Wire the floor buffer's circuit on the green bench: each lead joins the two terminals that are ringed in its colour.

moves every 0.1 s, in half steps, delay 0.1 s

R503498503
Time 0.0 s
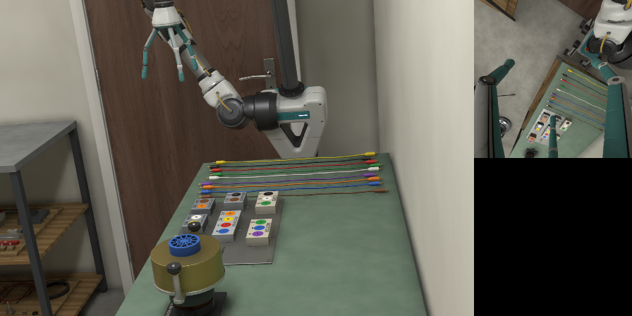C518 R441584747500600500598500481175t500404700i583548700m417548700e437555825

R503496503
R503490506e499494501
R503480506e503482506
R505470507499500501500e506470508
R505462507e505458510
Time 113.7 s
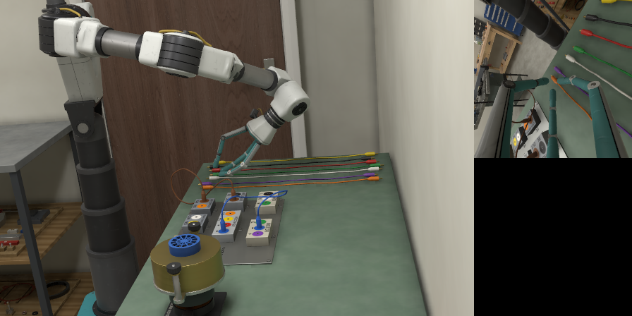C518 R472648693424564509564577492021t500483699i515509700m485508700e458555646

hold
R499498501500500500500
hold
hold
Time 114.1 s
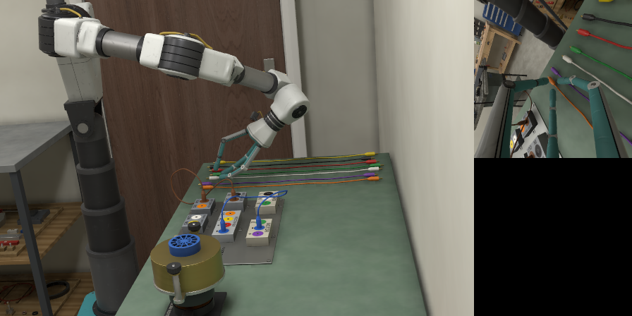C518 R472650693424564509564577493021t500483699i515509700m485508700e458556647

hold
R481506497
R464516492
R449530488e482508470
R447536487e482510472
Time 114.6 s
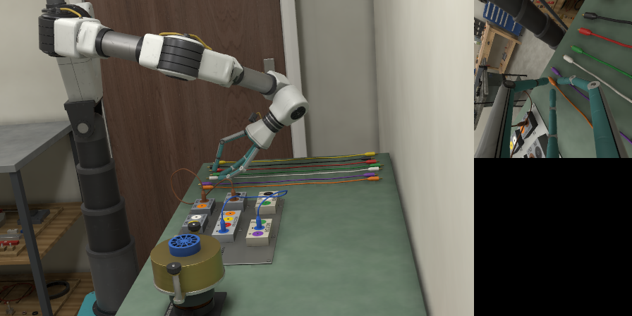C518 R470651693424564509564577493021t500483699i515509700m485508700e457557645

R460538490
R479530497
R490520499
hold
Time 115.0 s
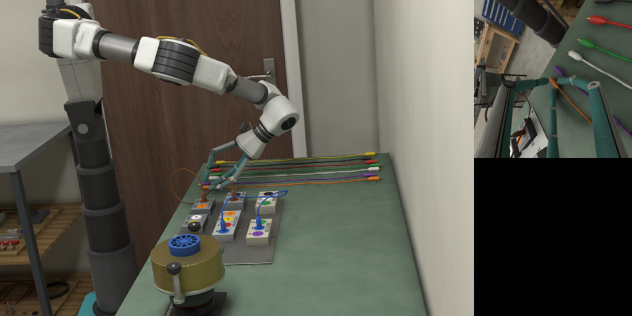C518 R463657691424564509564577493021t500483699i515509700m485508700e455558642

R496504502i501502500m500502500
Ri501504500m500504500
Ri502505501m500505501
hold
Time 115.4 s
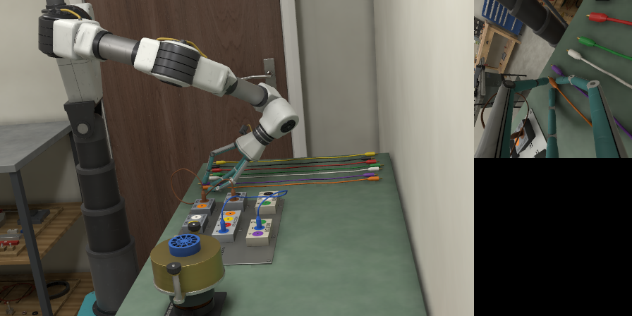C518 R463658691424564509564577493019t500483699i514505698m486505699e455559642

Rt500501500i485495496m515495496
hold
Ri488496497m511496497
Ri490500497m510499497
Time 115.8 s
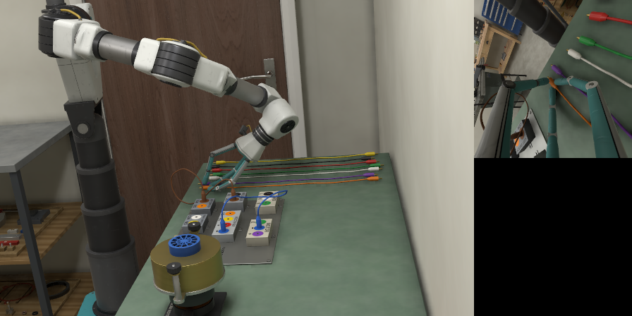C518 R463658691424564509564577493012t500484699i510503698m490503698e455559642

Rm510500497
hold
hold
hold
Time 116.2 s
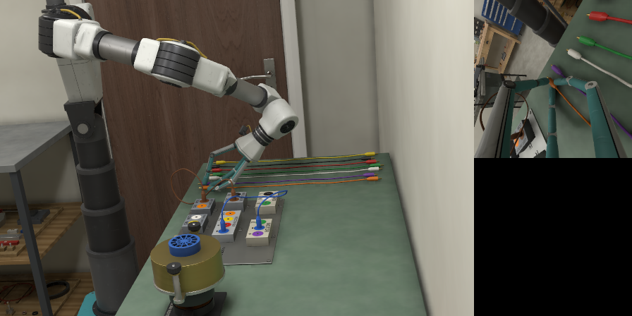C518 R463658691424564509564577493011t500484699i509503698m490503698e455559642

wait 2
R499490501
R499482501
R499472501
R497468503
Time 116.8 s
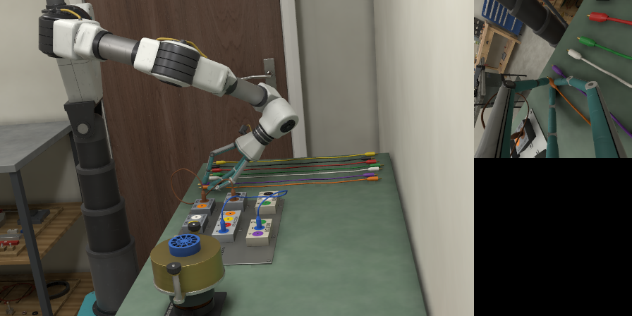C518 R463657691424564509564577493012t500484699i509504698m490504698e455559642

R497468503
R497472503
hold
hold
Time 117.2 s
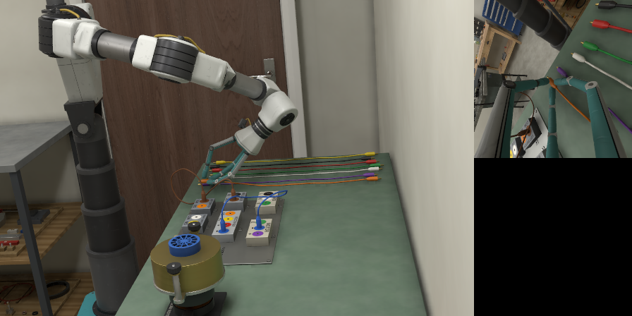C518 R463653691424564509564576493012t500484699i509504698m490504698e454556640

hold
hold
R500472497
R500444492500496500500e497468486
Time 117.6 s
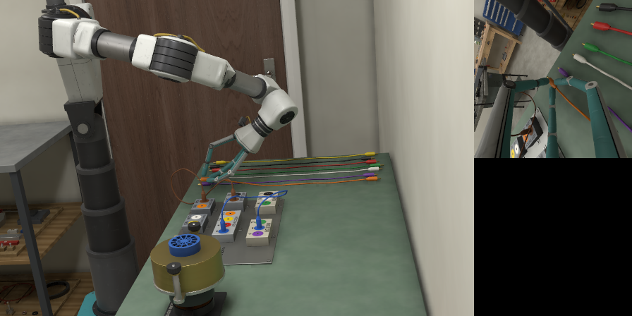C518 R463652691424564509564577493012t500484699i509504698m490504698e454556640

R503404481500488500500e495446479
R503378470500476500500e496434483
R509370446500466500500e494432480
R513380424500460497500e492416482
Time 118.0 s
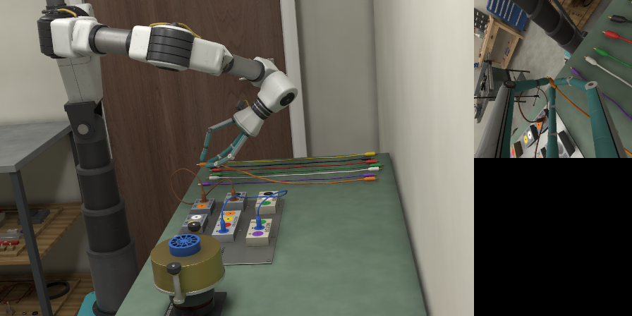C518 R464636686424565503565576498012t500484699i509504698m490504698e453548637

R512408408502460480500e469416457
R510432401504462460500e432418423
R503458399508466442500
R500472402511470432500
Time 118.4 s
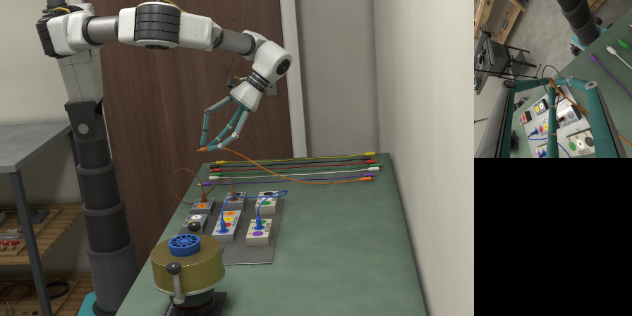C518 R467622670435575488573566514012t500484699i509504698m490504698e448534630

R499480407515474427500
R499482412518478424500
R497484415522482423500
R497486415524486421500
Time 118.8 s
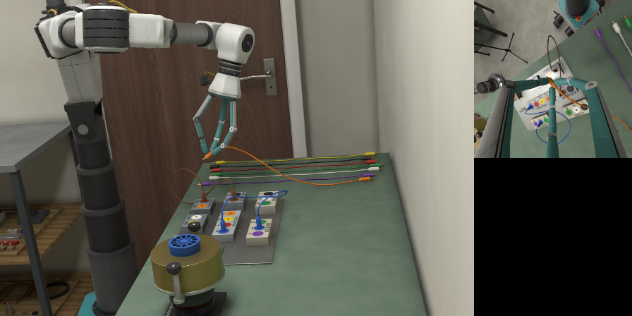C518 R470621654473596489591529531012t500484699i509504698m490504698e423530608

R496490412525492420500
R496498412524494421500
R496514412525496423500
R498532414524496424500
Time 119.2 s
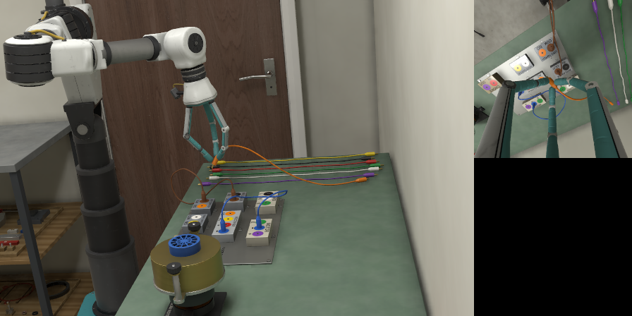C518 R473620640519598503591481537012t500484699i509504698m490504698e383540595

R497560424524496427500
R495582441521498433500
R493596463515498451500
R494598480509500470500e475498507
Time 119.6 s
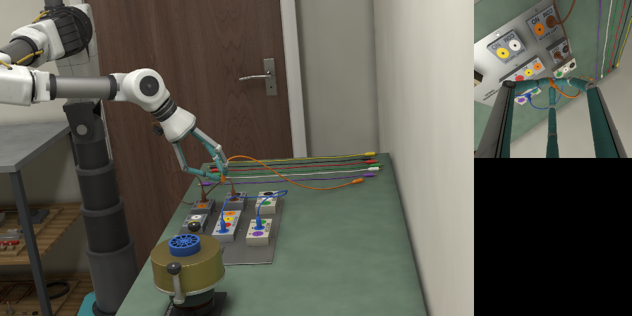C518 R476629628556581517574442533012t500484699i509504698m490504698e350548598

R497582494e513492495
R499562501e527490492
R499536504e520494494
Re513492495
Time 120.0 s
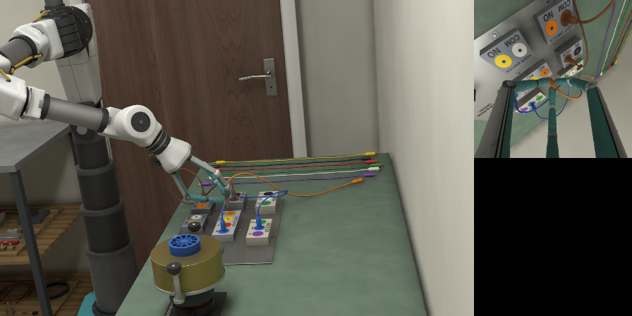C518 R475642627563576519569435532012t500484699i509504698m490504698e347548599

hold
R497500503500500500500
hold
hold
R500498503
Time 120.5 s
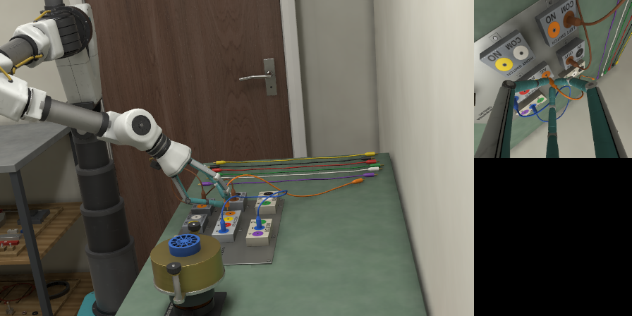C518 R475643627563575519569435532012t500484699i509504698m490504698e349547598

R500498503
hold
hold
hold
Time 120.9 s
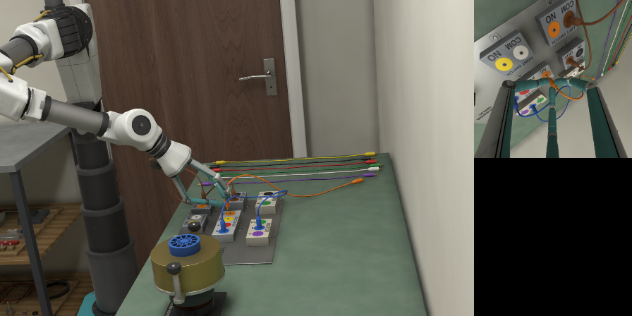C518 R475643627563575519569435532012t500484699i509504698m490504698e349547598

hold
hold
R502498504
hold
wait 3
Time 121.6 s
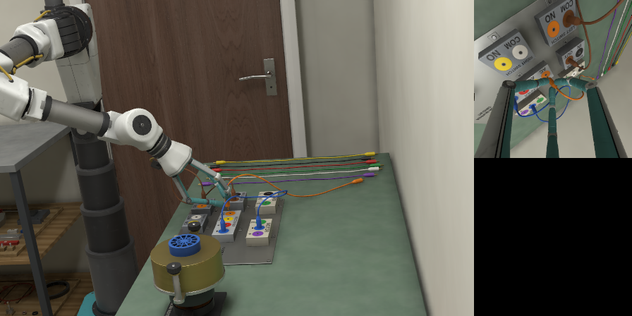C518 R476643627563575519569435532012t500484699i509504698m490504698e349547598

R499506501500500494500
R499512504501498490500
R500514503
R502510504
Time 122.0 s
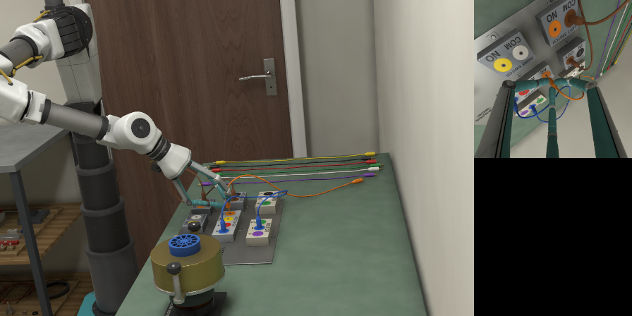C518 R476645627565573520567433532012t500484699i509504698m490504698e348548599

R503508503e511498497
R503506503e513490495
R500506503e511494497
R499506504e507500498
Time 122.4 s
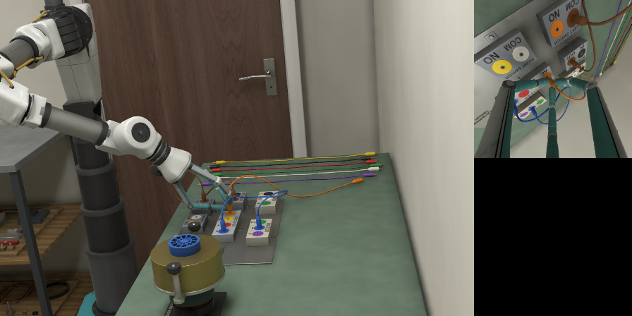C518 R476646627566573520566432532012t500484699i509504698m490504698e349549599

R497508503e504500498
R497508503e504500498
Re504498498
hold
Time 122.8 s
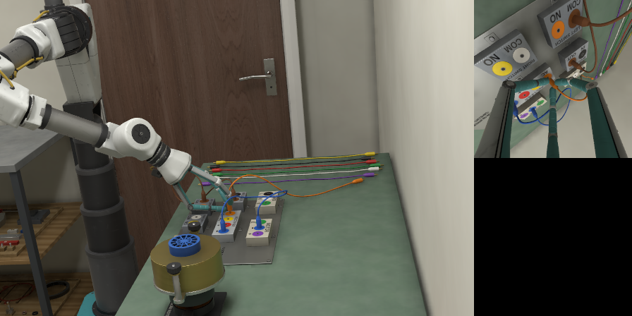C518 R476647627566572520565431532013t500484699i509506698m490506698e350549599

R499504501
hold
hold
hold
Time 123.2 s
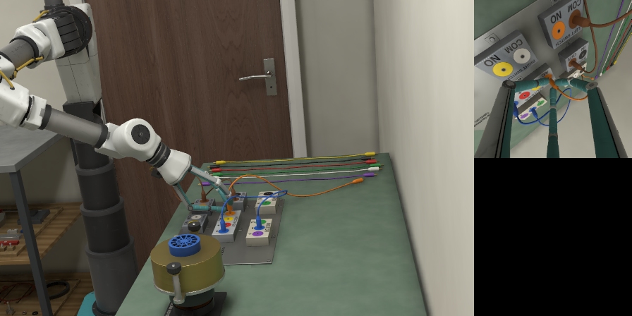C518 R476647627566572520565431532013t500484699i509506698m490506698e350550599

hold
R500504503
R501504501e511494497
R500506500e511494497
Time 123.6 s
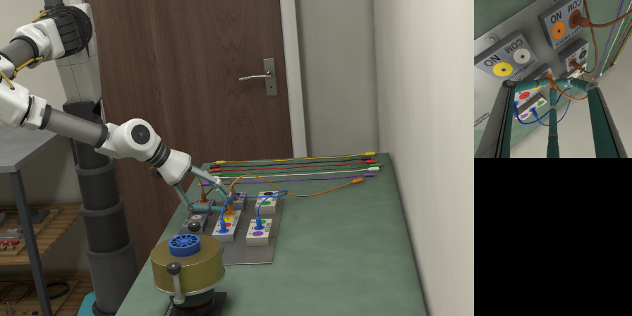C518 R476647627566572520565431532013t500484699i509506698m490506698e350550599

R499506499e513488495
R494506500e504494498
R493506502e504494498
R495506506e503502500
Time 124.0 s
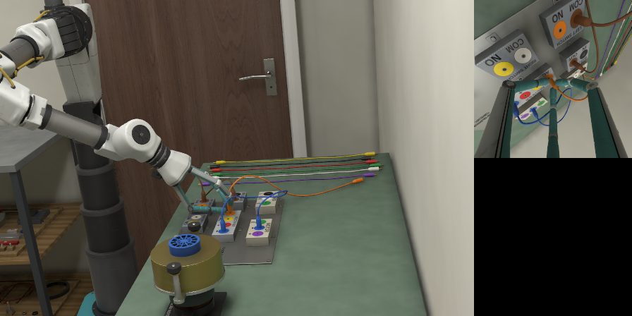C518 R476648627566572520565431532014t500484699i509507698m490507698e350549598

R496508507e503504500
R500508506e507502498
R501508501e510502498
Re508496497
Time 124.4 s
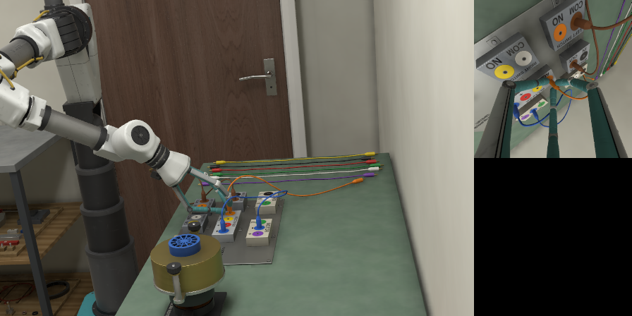C518 R476648627566572520565431532014t500484699i509507698m490507698e350549598

R499506499
R499500501
R500496503
hold
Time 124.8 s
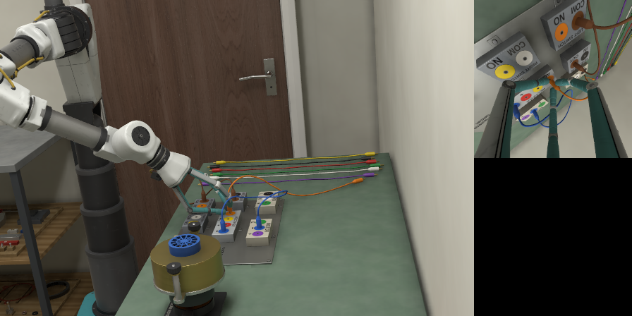C518 R476649627566572520565431532013t500484699i509507698m490506698e350549598

R500496503
hold
hold
hold
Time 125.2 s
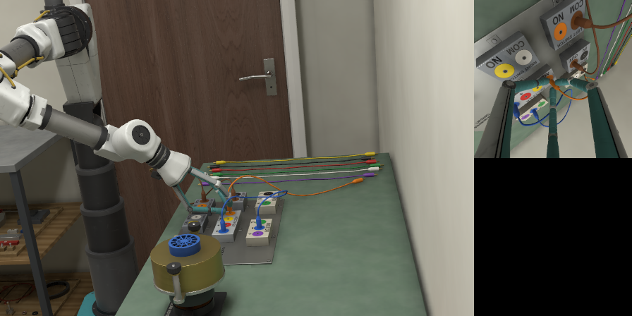C518 R476648627566573520566432532013t500484699i510506698m490506698e351548598

hold
R499500501
R500500500
hold
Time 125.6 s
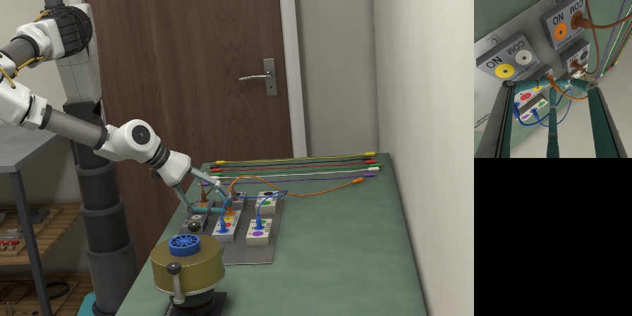C518 R476648627566573520566432532013t500484699i510506698m490506698e350548598

R503500503
R502502504
R500502506
hold
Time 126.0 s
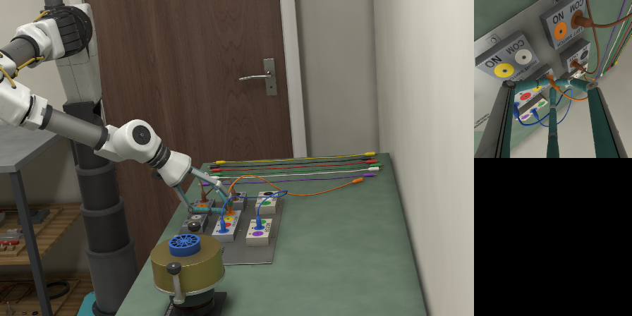C518 R476648627566572520566432532013t500484699i510506698m490506698e351548598

R497502503
R497502500
hold
R499504501
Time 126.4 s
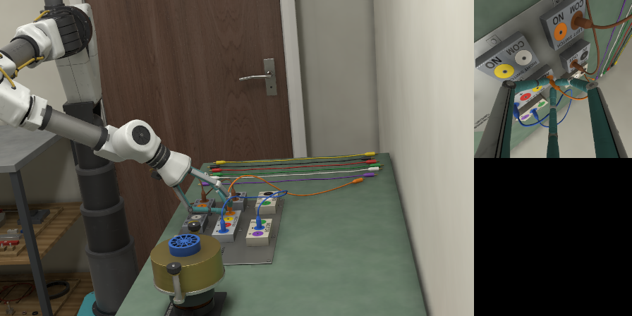C518 R476648627566572520565431532013t500484699i510506698m490506698e351549598

hold
hold
R501502501
hold
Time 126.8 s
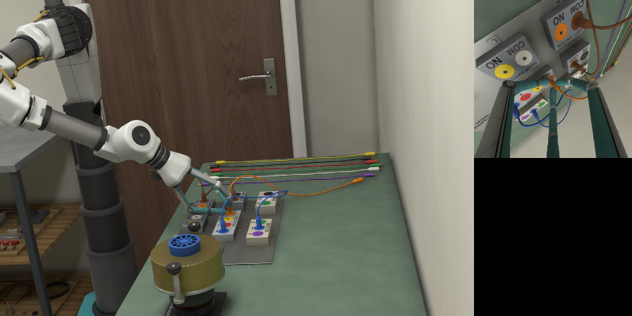C518 R476648627566572520565431532013t500484699i509506698m490506698e351549598

hold
hold
R499478501
R499448501499502501500
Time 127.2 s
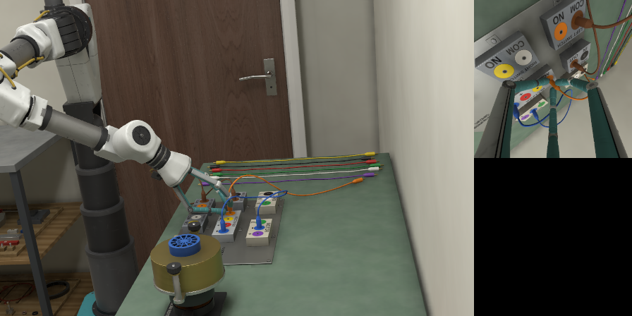C518 R476648627566572520565431532013t500484699i509506698m490506698e351549598

R503410503496506510500e491448498
R505386507492508523500
R505376521490510534500e514456494
R502382540489512541500
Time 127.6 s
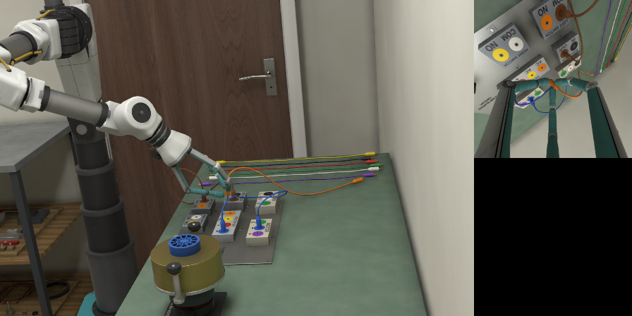C518 R476634626561577516571437531012t500484699i510505698m490505698e349542598

R500404565489514544500
R496430586486514547500
R494460601486516550500
R496478608488516551500
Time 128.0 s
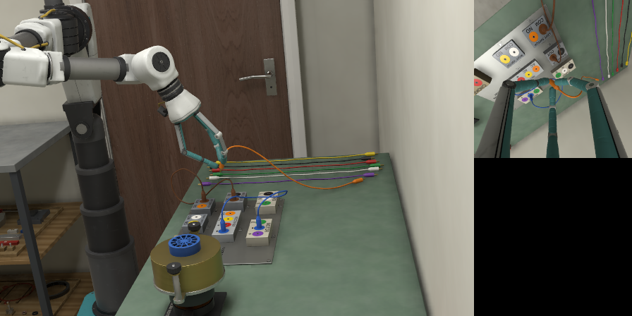C518 R475621636541591507587459528012t500484699i510505698m490505698e360539596

R496490608489516553500
R497492606489516553500
R497494606491516554500
R497496606491516554500
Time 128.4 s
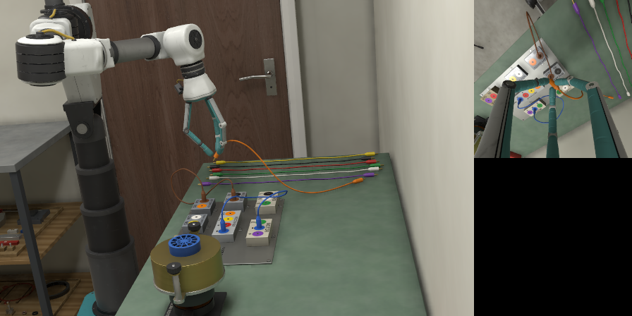C518 R472620653512599499597489521012t500484699i510505698m490505698e389541596

R496496605492516556500
R497498603492516556500e659482573
R497502603495516555500
R496508602497516554500
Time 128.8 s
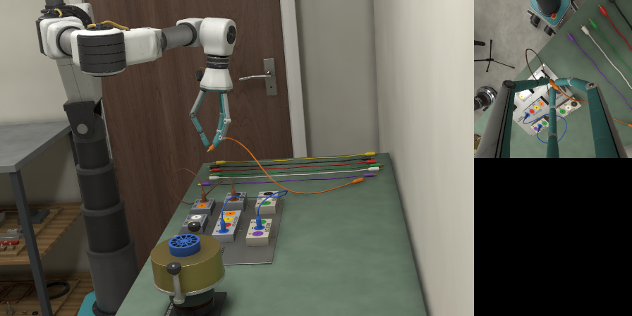C518 R470620670479598494597521512012t500484699i510505698m490505698e419541606

R495528596498514552500
R496554584499514551500
R499582557501514550500
R503602532502514548500e564566575
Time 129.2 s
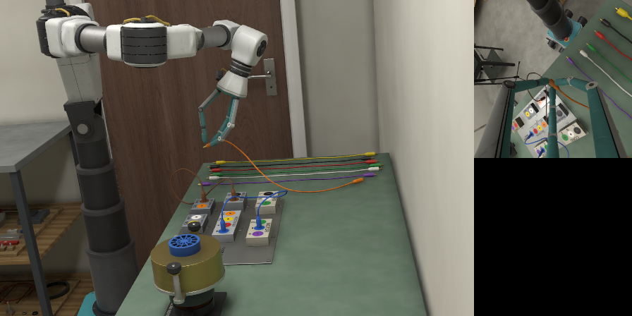C518 R468625686450586496586550503012t500484699i510505698m490505698e441542621

R502616513502512545500
R503622503503512541500
R501618501503510532500
R500606500502506521500
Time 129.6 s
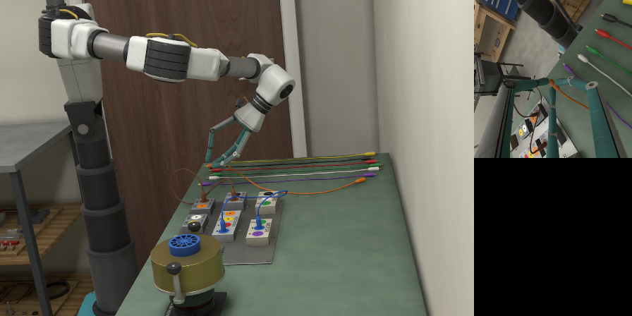C518 R467643689428570501570572498012t500484699i510505698m490505698e451555634

R499582501500502511500
R497558500
R499532501
hold
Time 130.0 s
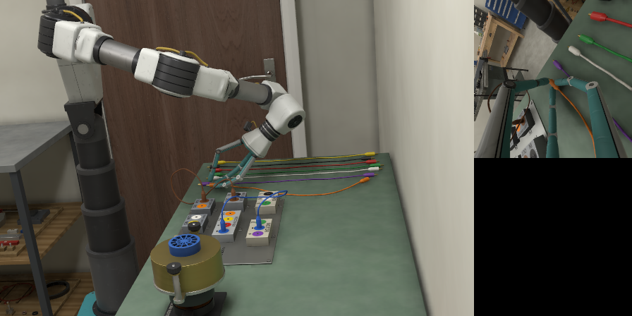C518 R467656689423564503564577497012t500484699i510505698m490505698e454566643

hold
hold
hold
hold
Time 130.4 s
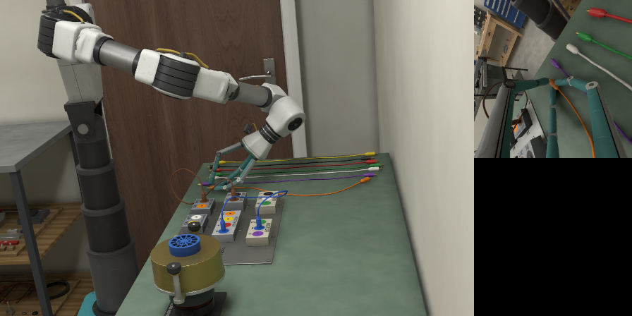C518 R467658689423564503564577497012t500484699i510505698m490505698e454567644

hold
R497496500
hold
hold
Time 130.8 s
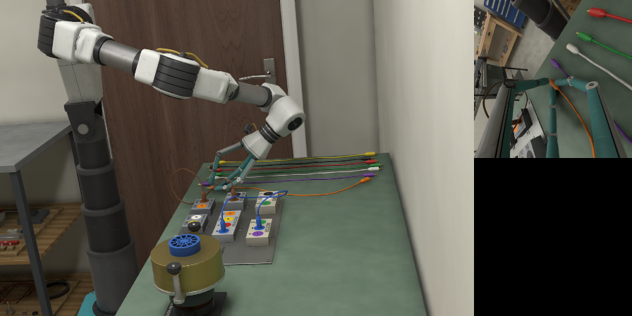C518 R467658689423564503564577497012t500484699i510505698m490505698e454567644

hold
hold
R497498503i493499498m507499498
Ri498500500m502500500
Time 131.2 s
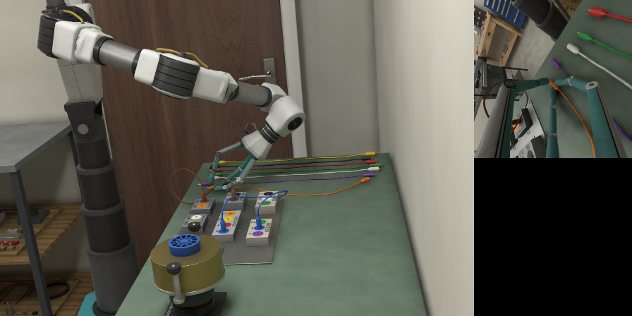C518 R467658688423564503564577497012t500484699i510505698m490505698e453567643

Rt500499500i501500500m499500500
Ri501501500m499501500
R497494503
R500490503
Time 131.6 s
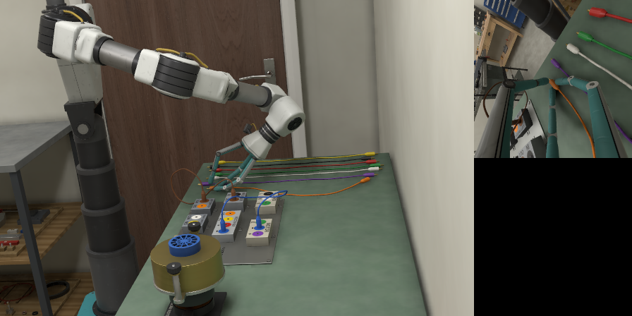C518 R467658689423564503564577497015t500483699i511506698m488505698e453567643

R510480507
R522472512e512488516
R532462516e518480522
R532460516i502501500m499501500
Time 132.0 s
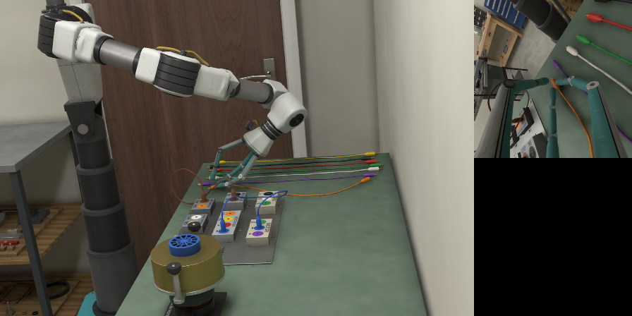C518 R469655690424564503564577497016t500483699i511507698m488506698e454566644

R522468512i503501501m498502501
Ri503502501m497502501
Rm498502501
hold
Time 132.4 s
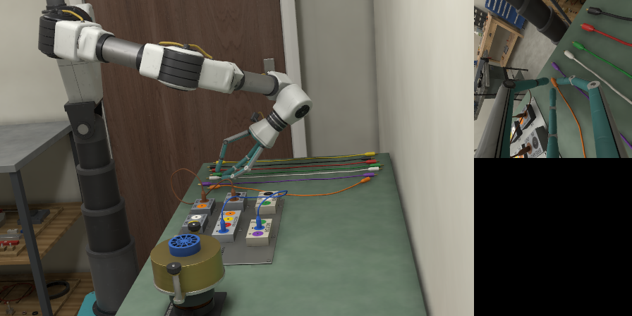C518 R473650691424564503564577497020t500483699i514508699m486507699e457563647

hold
hold
R487500496500502489500
R477504492499502480500
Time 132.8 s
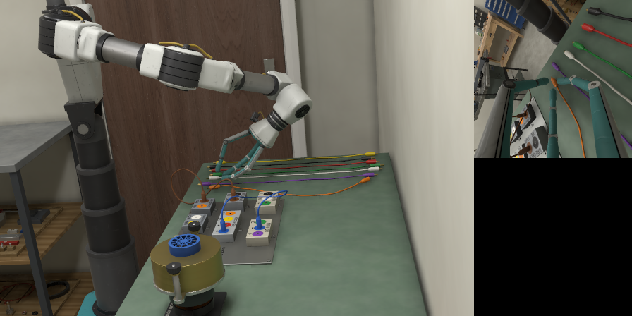C518 R473650691424564503564576497020t500483699i514508699m486508699e457563647

R466510490499502472500
R461516489499502469500
R470522494499502475500
R481524497499502486500
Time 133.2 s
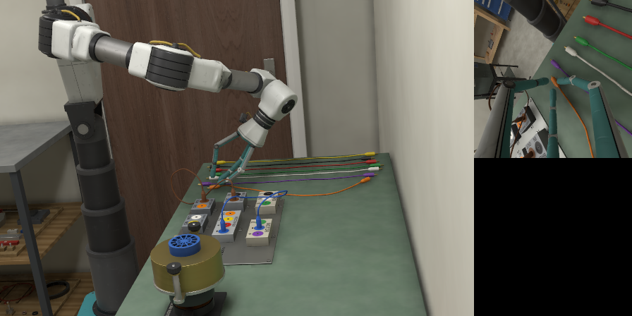C518 R469653689435576503575566496020t500483699i514508699m486508699e451560637

R492518500
R497510503
hold
hold
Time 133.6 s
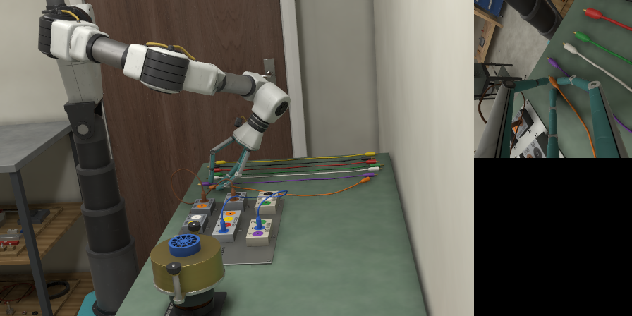C518 R468656689438578504578563496020t500483699i514508699m486508699e448560633

hold
hold
R499496501500500503500
R503500500502502521500
R508504500503504538500
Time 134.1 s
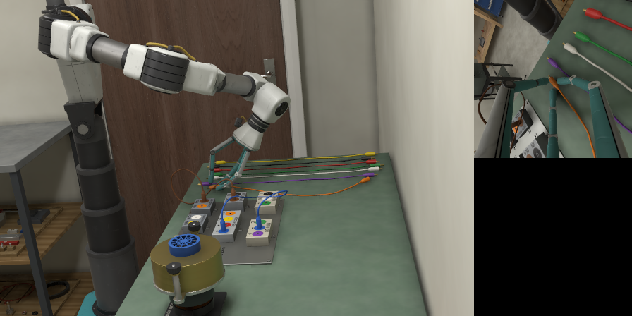C518 R468656689437578504578563496020t500483699i514508699m486508699e449561633

R508510500501504537500
R506512503501502523500
R497510503
R494506500
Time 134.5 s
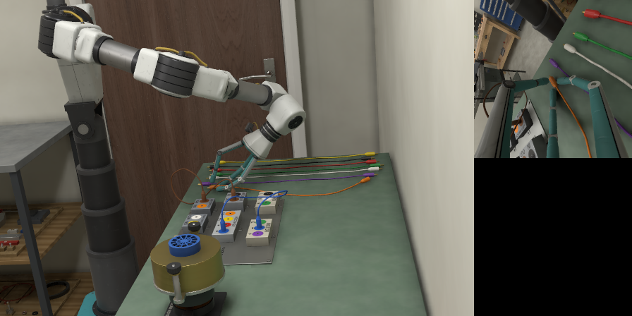C518 R469657689424565506565576495020t500483699i514508699m486508699e453566643

Ri501501501m499502500
R497504500i501502501
Ri502503501
Ri502504501m498504501
